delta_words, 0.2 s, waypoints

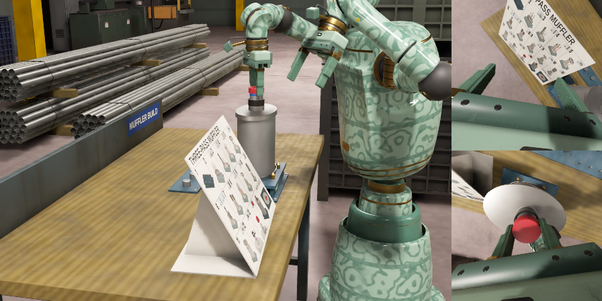R 89 297 1686, 1 100 0, -28 0 96, 46. L 192 214 1367, -47 85 -24, -45 0 89, 110. Base. Camera 602, 0 28 96, 100 1 0

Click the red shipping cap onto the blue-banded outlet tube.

R down 2 tipaway 0 open 33 L right 0 B500500500
